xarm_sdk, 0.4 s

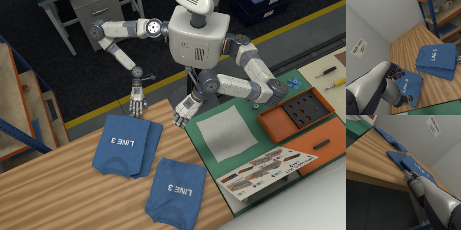R 350 -274 777, 29 8 -95, 91 28 30, 30, tips 56 104 74, 27 143 97, 4 154 102, -18 145 97, -40 123 85. L 532 65 1217, 1 0 -100, -81 59 -1, 60, tips 15 -9 124, 21 -84 126, 4 -84 125, -12 -84 122, -27 -87 110. Base. Camera 967 191 2201, -39 -16 -91, -29 95 -4
right.set_servo_cartesian([349.9, -273.6, 777.4, 162.6, 0.4, 106.7])
right.set_gripper_position(265)
right.move_thumb(55.5, 103.8, 74.2)
right.move_index(27.1, 143.2, 96.9)
right.move_middle(4.4, 154.2, 101.5)
right.move_ring(-17.5, 144.9, 97.3)
right.move_little(-39.7, 122.9, 85.2)
left.set_servo_cartesian([532.5, 65.2, 1217.1, -179.7, 0.2, -126.3])
left.set_gripper_position(529)
left.move_thumb(14.6, -9.3, 124.2)
left.move_index(21.1, -84.0, 125.5)
left.move_middle(3.7, -84.0, 124.9)
left.move_ring(-12.2, -84.3, 121.7)
left.move_little(-27.5, -86.6, 109.5)
base.move(0.0, 0.0, 0.0)

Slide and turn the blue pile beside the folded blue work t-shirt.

right.set_servo_cartesian([341.0, -281.8, 788.0, 163.2, 0.5, 106.2])
right.set_gripper_position(275)
right.move_thumb(55.3, 104.2, 74.2)
right.move_index(26.8, 143.1, 97.6)
right.move_middle(4.5, 156.1, 98.6)
right.move_ring(-17.5, 145.0, 97.1)
left.set_servo_cartesian([532.6, 65.2, 1217.0, -179.7, 0.2, -126.3])
left.set_gripper_position(531)
left.move_thumb(14.7, -9.1, 124.2)
left.move_index(21.1, -84.2, 125.5)
left.move_middle(3.8, -84.2, 124.9)
left.move_ring(-12.1, -84.5, 121.7)
